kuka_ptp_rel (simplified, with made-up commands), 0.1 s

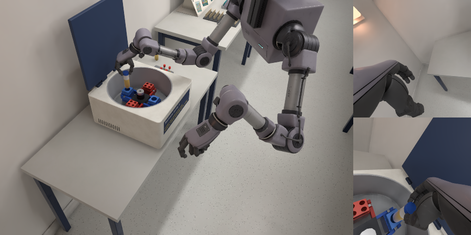R joints 28 -2 88 -11 -80 14, 620 -285 263, 0 0 -100, 97 -25 0, 24, tips 15 25 124, 22 64 126, 5 64 125, -12 43 56, -28 40 51. L joints 19 40 122 38 -98 20, 504 400 401, 0 1 -100, -100 0 0, 62, tips 15 -8 125, 24 -85 125, 5 -85 126, -11 -40 66, -27 -38 59. Torso joints 527. Base. Camera 785 957 1183, -25 -66 -71, -95 31 4

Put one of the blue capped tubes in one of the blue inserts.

R: PTP_REL {A1 0.11, A2 0.01, A3 -0.38, A4 0.00, A5 0.27, A6 0.05}
R: GRIP(9.7)
